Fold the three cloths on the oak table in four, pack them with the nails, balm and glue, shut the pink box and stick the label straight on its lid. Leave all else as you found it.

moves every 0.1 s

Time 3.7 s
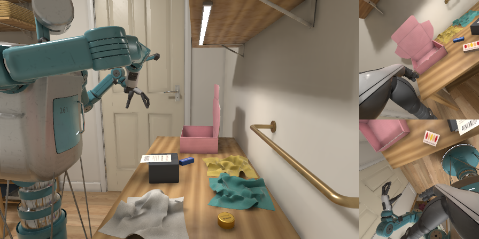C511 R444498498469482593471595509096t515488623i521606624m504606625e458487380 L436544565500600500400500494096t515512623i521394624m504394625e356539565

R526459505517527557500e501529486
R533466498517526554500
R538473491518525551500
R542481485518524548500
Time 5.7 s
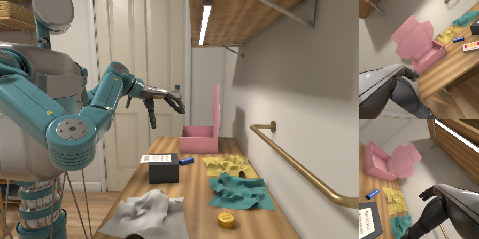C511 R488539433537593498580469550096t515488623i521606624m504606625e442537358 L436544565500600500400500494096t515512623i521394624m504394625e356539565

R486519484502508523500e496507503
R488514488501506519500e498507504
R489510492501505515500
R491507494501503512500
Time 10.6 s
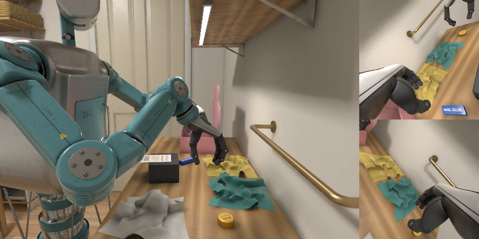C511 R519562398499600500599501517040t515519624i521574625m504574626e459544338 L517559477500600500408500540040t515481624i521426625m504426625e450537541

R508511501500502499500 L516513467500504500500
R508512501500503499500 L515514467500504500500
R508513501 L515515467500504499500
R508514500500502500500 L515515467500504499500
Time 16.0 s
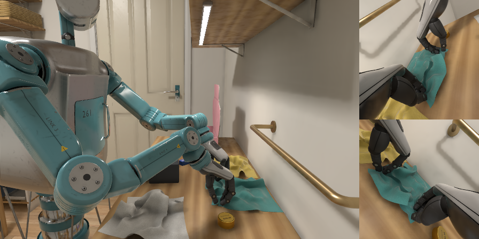C511 R529593398502600501600498508004t515537625i521558625m504554625e453553343 L534593435502600499422502563000t515464625i521450626m504450626e465551504

Rt500506500i500496500m500495500 Lt501494500m500504500
Rt500506500i500495500m500495500 Lt501497499i500502499m500501499
Rt501507499i500495500m500495499 L500503500t501492497i499505498m500503498
Rt501503499i500494500m500495499 Lt501487496i499508497m500504498
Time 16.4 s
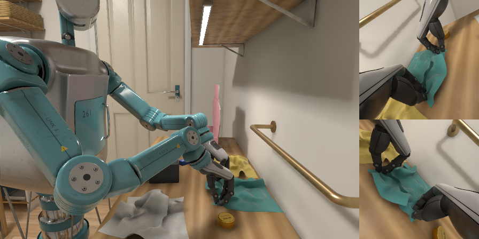C511 R529593398502600501600498508000t515540626i521555626m504550626e453553343 L534593435502600499422502563000t514465625i521452625m504452625e466551504

R500503499i500493499 Lt501485496i499508497m500505498
Rt500504499m500498499
Rt501509497m500497498
Rt501513496i499493497m500496497 Lt502486496
Rt501514496i499492497m501495498
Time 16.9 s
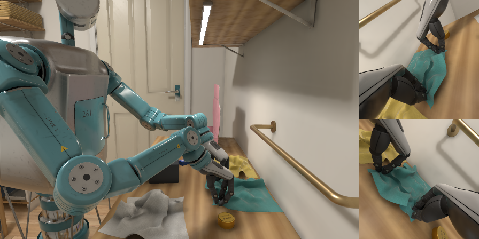C511 R529593398502600501600498508000t515539625i522552626m504549626e453553343 L534593435502600499422502563000t514464625i522452625m504452625e466551504

Rt501514496m501495498
hold
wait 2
R500500499 L500500501
R500496499 L499496501
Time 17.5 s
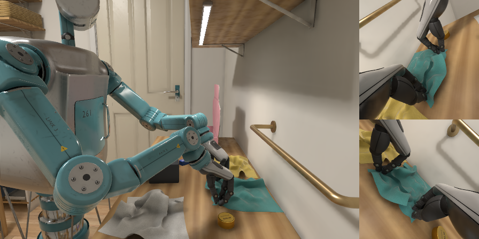C511 R529593398502600501600498508000t515540625i522553626m504549626e453553343 L534593435502600499422502563000t514464625i522451625m504452625e466551504

R500490499 L499490501500499500500
R499485500500499500500 L499485502
R499483499500497500500 L498483502500498500500
R500484498499495501500 L497484502501497501500
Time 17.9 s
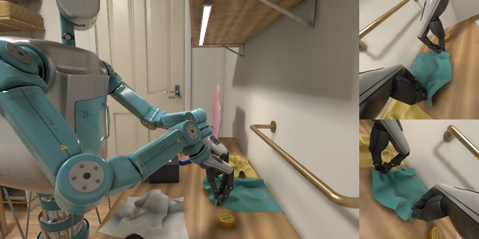C511 R529588398502600501599498510000t515540626i522552626m504549626e454551342 L533588436502600499421502561000t514464625i522451625m504453625e466550505

R500486498499494501500 L497485501501496501500
R499488498500495501500 L497487500501496501500
R499490498500496501500 L498491500
R499493498500497501500 L499494500500499501500
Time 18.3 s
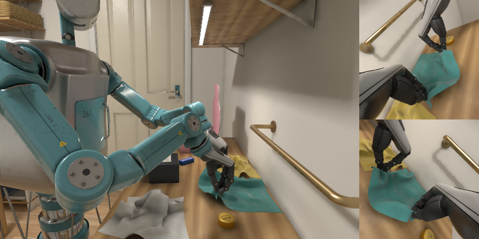C511 R529583397501600500599499516000t515540626i522552626m504549626e456549340 L532583436500600500418500558000t514464625i522451625m504453625e467549505

R500497499 L499497501500499501500
hold
L500500500
hold
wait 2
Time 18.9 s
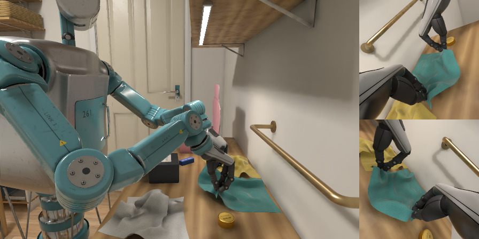C511 R529582397500600500598500518000t515540626i522552626m504549626e456548340 L532582436500600500418500557000t514464625i522451625m504453625e467549505

R498496498500499500500 L498496501500499500500
R496491496500498500500 L495491502500498500500
R493485493500497500500 L492486503500496499500
R491482492500496500500 L491482503500495500500
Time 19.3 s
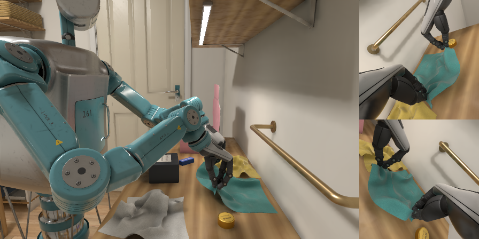C511 R527577395500600500598500522000t515540626i522552626m504549626e456547337 L530577437500600500415500553000t514464625i522451625m504453625e467549506

R491479492500496500500 L490479503500495500500
R491478493500496501500 L490478503500495500500e504494505
R491478494500496501500 L491478503500495500500
R491478495500496500500 L491478502500496501500
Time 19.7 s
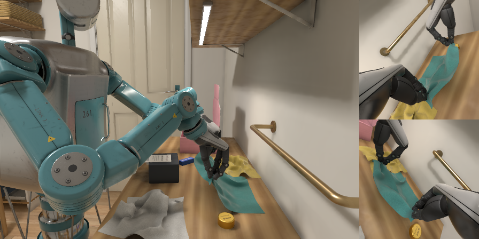C511 R523568392500600500596500527000t515540625i522552626m504549626e456545332 L526568439500600500412501547000t514464625i522451625m504453625e468547508

R492477496 L492478501500497501500
R493477497e505489494 L492477500500497500500
R493478497 L493476500500497500500
R493478497 L493477500501497500500
